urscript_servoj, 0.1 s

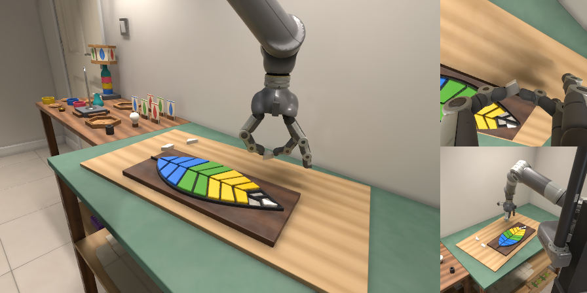R joints -43 69 -37 79 34 53 5, 671 215 86, 4 -1 -100, 89 -46 4, 22, tips 0 -25 159, 30 103 173, 0 20 160, -30 95 176. Torso joints 891. Base. Camera 356 -275 339, 31 87 -39, 95 -31 6
servoj([-0.7543, 1.2036, -0.6423, 1.3833, 0.5961, 0.9273, 0.0825])
rq_move(219)
set_thumb([0.000, -0.025, 0.159])
set_index([0.030, 0.103, 0.173])
set_middle([0.000, 0.020, 0.160])
set_ring([-0.030, 0.095, 0.176])
set_torso([0.891])
set_base([0.000, 0.000, 0.0000])

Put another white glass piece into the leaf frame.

servoj([-0.7941, 1.2024, -0.7050, 1.4605, 0.6693, 0.9408, 0.3222])
rq_move(243)
set_thumb([0.000, -0.012, 0.152])
set_middle([0.000, 0.001, 0.150])
set_ring([-0.030, 0.095, 0.175])
set_base([0.000, 0.000, 0.0003])
